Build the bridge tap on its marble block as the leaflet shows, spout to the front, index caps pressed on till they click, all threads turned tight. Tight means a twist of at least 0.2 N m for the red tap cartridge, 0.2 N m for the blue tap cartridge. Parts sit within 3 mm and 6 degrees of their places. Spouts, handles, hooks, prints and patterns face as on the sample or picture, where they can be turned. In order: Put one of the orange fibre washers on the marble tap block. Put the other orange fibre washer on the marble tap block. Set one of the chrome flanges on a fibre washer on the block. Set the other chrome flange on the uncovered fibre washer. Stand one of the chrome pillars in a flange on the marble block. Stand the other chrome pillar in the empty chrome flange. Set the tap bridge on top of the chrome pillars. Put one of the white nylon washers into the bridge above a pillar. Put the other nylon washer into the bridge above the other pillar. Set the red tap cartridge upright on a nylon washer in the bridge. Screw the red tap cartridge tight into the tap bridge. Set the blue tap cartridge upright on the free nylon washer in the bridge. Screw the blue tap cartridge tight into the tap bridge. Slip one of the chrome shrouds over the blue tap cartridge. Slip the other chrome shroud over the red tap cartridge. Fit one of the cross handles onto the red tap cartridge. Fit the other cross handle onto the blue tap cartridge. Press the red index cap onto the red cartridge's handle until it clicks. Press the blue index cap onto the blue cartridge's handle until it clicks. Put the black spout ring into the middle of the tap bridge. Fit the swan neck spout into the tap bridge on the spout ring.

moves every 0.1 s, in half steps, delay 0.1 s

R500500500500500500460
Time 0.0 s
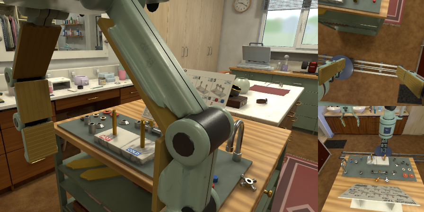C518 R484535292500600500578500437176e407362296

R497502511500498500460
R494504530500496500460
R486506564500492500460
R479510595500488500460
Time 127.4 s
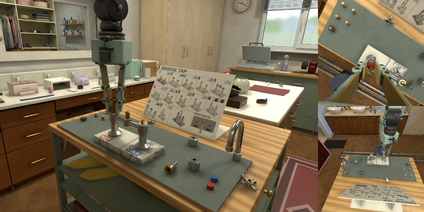C518 R459562439500600500594500466026e404388384

R499500499500582500500
R499500499500582500500
R499500499500582500500
R500500500500582500500
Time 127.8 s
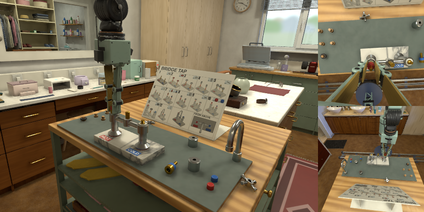C518 R459562439500600500558500418026e404388384

R500500500500584500500
R500500500500584500500
R500500500500582500500
R500500500500582500500
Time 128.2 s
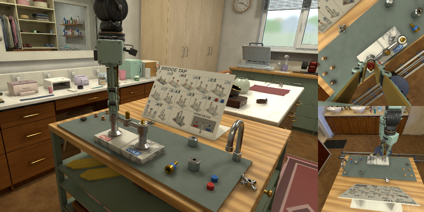C518 R459562439500600500500500400026e404388384

R500500500500582500500
R500500500500582500500
R500500500500584500500
R500500500500578500500
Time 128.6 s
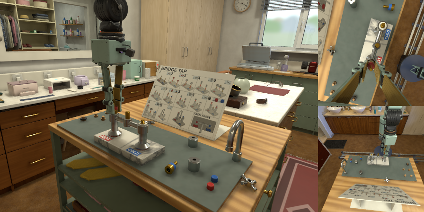C518 R459562439500600500443500418026e404388384

R500500500500478500500
hold
hold
hold
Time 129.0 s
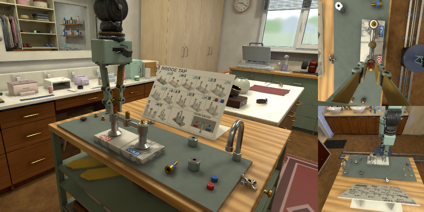C518 R459562439500600500435500424025e404388384

hold
hold
R500500500500524500500
R500500500500548500500
R500500500500558500500
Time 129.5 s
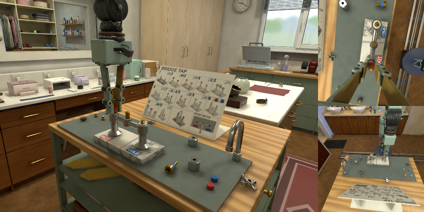C518 R459562439500600500434500425025e404388384

R500500500500556500500
R500500500500548500500
R500500500500538500514
R500500500500524500500
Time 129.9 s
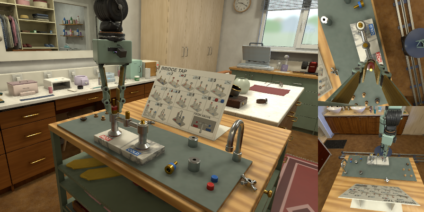C518 R459562439500600500410500456025e404388384

hold
hold
hold
hold
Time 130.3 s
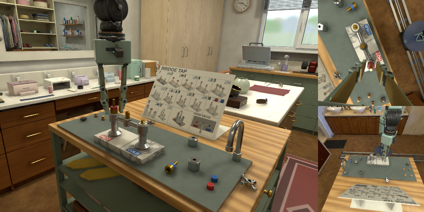C518 R459562439500600500406500465039e404388384

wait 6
R500482500
R501460499500500500503
R508426491500504500503
R524408481497510500503
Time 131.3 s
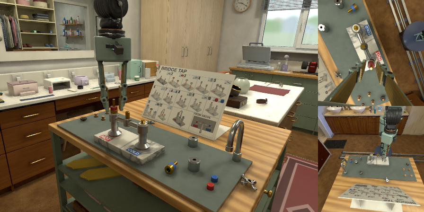C518 R459558439500600500406500465039e403386383

R548414458493522502503
R572440436492530503500
R590470422492534503500
R594488415490534502500
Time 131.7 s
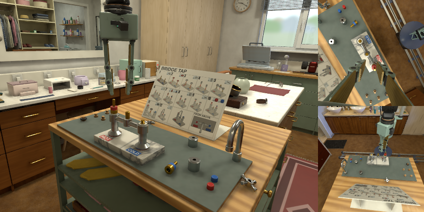C518 R468541431500600497402499479042e402379374

R594502415489534500500
R594516415489536500500
R590536420490538499500
R584558425489538497500
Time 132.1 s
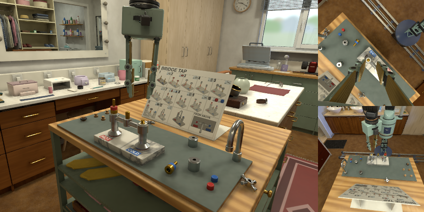C518 R488540413496600492400496504042e414384367

R570584437489536497500
R558600447489534497500
R550610453489534497500
R544608459490532496500
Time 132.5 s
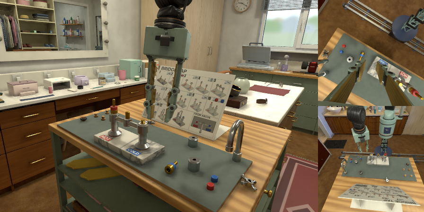C518 R503556400492599487405496531042e431398365

R536596465493526496500
R526580472494520497500
R518558481496512496500
R508538488498506496500
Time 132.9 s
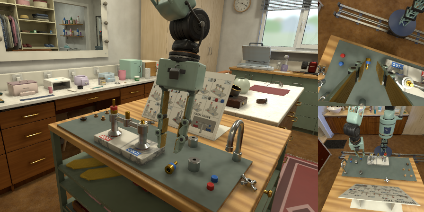C518 R511575393488598483413498550042e443415366

R500516497
R500506500500500497500
hold
hold
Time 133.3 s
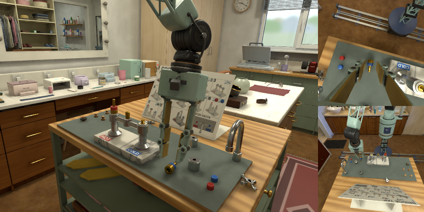C518 R512581391489598482415500553042e445418366

R500516494
R500534492
R498542490
R497536492
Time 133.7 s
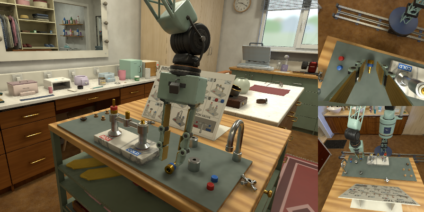C518 R512584390489598482415500552042e446419366

R497524494
R500514497
R500504500
hold
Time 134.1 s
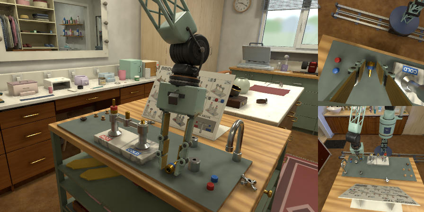C518 R512590389489598482415500552042e448422366

hold
R500500500500500500473
hold
hold
hold
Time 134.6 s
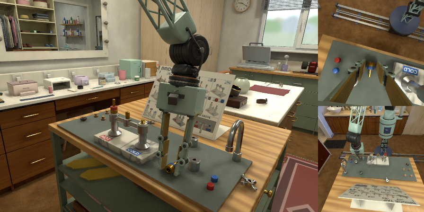C518 R512590389489598482415500552040e448422366

hold
hold
hold
hold
R500480500501498499500
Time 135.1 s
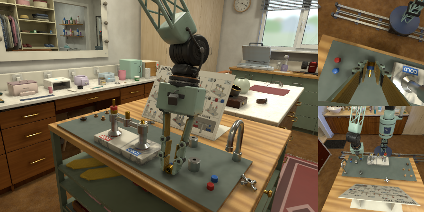C518 R512590389489598482415500552025e448422366

R497458503506496500500
R489442512521492498500
R482444519537488496500
R479452519544486495500
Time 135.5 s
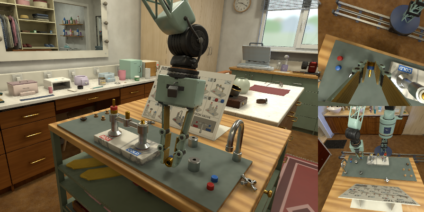C518 R511583390491599487413498549025e444415363

R481464518547486494500
R484480517542486496500
R485482516538486497500
R485484516535488498500
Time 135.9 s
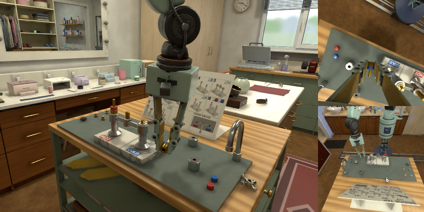C518 R506575395496599516408490538025e440401351

R483484515537488496500
R483484515538488497500
R485484516538486497500
R485482516540486496500
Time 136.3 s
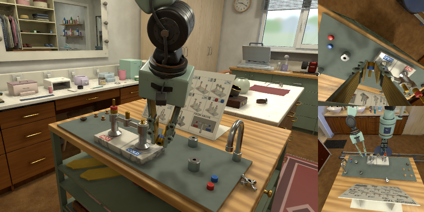C518 R503572398497592539405486526025e440398342

R481482518542486496500
R479480519547484494500
R478478523552482494500
R477476525555480494500
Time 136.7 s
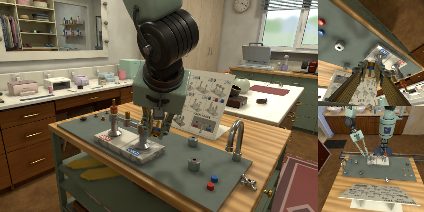C518 R499568402495578562402485511025e445400334

R478476523556480493500
R478478523556480493500
R478480523558480494500
R479482522554482496500
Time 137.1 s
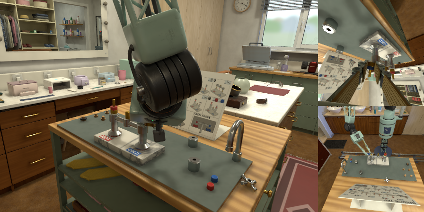C518 R494562407488552585401490492025e455412326

R482488519548484496500
R482494516540488496500
R488504510527494498500
R493506504516496498500
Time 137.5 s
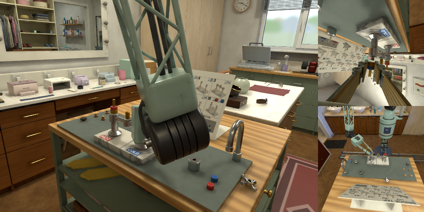C518 R490560411479524595402498479025e465429324

hold
hold
hold
hold
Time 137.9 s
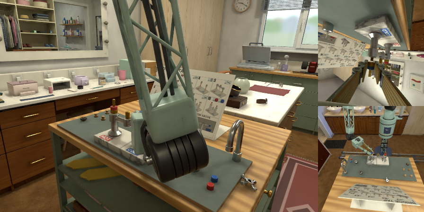C518 R489560411477517596403500477025e468435324

R499506499
R499510499501500501500
R500512500
R500510500
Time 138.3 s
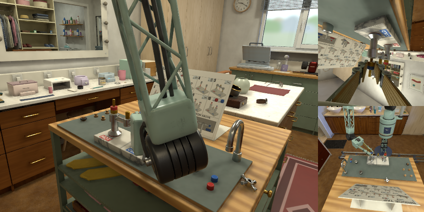C518 R489561411477517596403500477025e468436324

R500508500
R500508500
hold
hold
